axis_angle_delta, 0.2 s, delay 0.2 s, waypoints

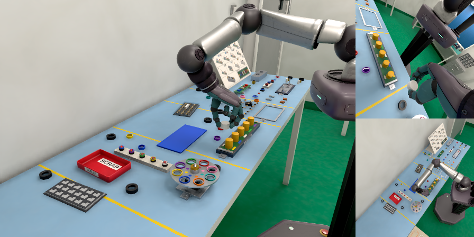R 430 140 142, 0 0 -100, -97 -25 1, 22, tips 15 27 124, 24 64 125, 6 64 125, -10 43 56, -22 42 51. Base. Camera 420 962 517, 18 -90 -41, -98 -19 0

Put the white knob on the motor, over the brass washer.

position: 4.3 10.1 0.0; rotation: 0.00 -0.01 1.00 45.6; gripper: 0.7; thumb: 0.2 1.8 -0.5; index: -0.2 -0.8 -0.2; middle: 0.0 -0.7 -0.3; ring: 0.0 0.0 0.0; little: 0.1 0.0 0.0
